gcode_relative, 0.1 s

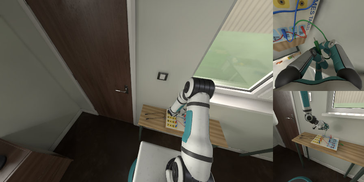R 626 -135 166, 58 -55 -60, 47 -38 80, 35, tips 0 28 100, 11 0 142, 14 20 146, -14 20 147, -12 -1 143. Base. Camera 19 207 1016, 65 17 -74, 25 -97 0

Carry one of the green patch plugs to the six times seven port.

G91 G1 X-1.6 Y7.9 Z-9.9 A0.0 B0.1 C1.8 S35.0
